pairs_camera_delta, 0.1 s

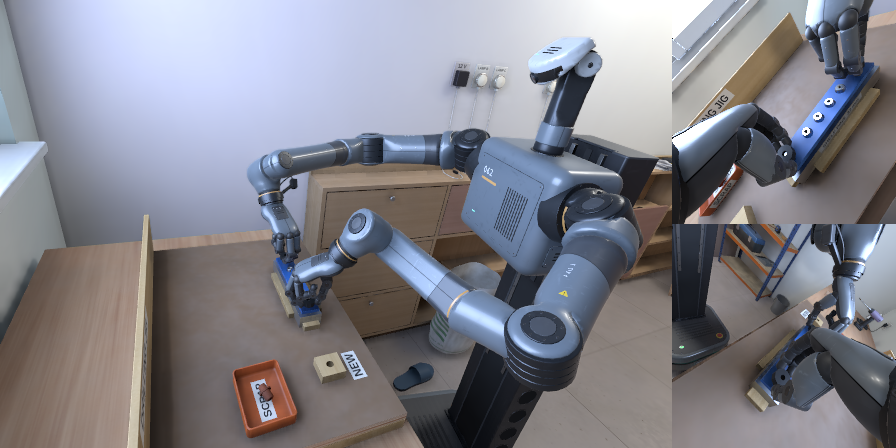R -134 79 982, -12 88 46, 58 44 -69, 22, tips 17 27 123, 25 66 124, 6 65 124, -13 40 60. L -60 168 832, -10 88 46, 99 7 9, 21, tips 17 -27 123, 25 -65 125, 6 -65 124, -13 -40 61. Base. Camera 637, 12 -88 -46

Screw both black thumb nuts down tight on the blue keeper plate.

R: position x=+0 y=-2 z=-1 rotation rx=-3.6 ry=+24.3 rz=+12.4 grip=-15 thumb thumb_x=+1 thumb_y=+10 thumb_z=-2 index index_x=+0 index_y=-4 index_z=-1 middle middle_x=+0 middle_y=-3 middle_z=-1 ring ring_x=+0 ring_y=+1 ring_z=-3 | L: position x=+1 y=+0 z=+0 rotation rx=-2.6 ry=+24.9 rz=+12.7 grip=-15 thumb thumb_x=+1 thumb_y=-10 thumb_z=-2 index index_x=+0 index_y=+5 index_z=-1 middle middle_x=+0 middle_y=+5 middle_z=-1 ring ring_x=+0 ring_y=+0 ring_z=-2 | base forward=+0 left=+0 turn_left=+0.0
